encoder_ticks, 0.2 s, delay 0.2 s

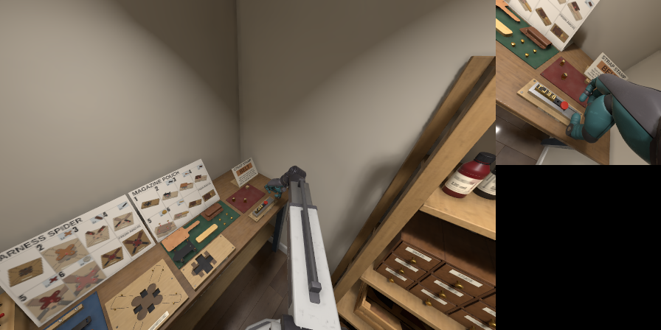R joints 28 91 112 32 -73 -63, 660 -206 938, -1 0 -100, 86 51 -1, 11, tips 17 26 104, 18 69 105, 6 36 87, -9 31 78, -18 32 70. Torso joints 630. Base. Camera 38 143 1628, 79 -25 -56, -30 -95 0
2363,3082,112,2413,1222,1330,11,17,26,104,18,69,105,6,36,87,-9,31,78,-18,32,70,630,0,0,2048

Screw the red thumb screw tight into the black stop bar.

done
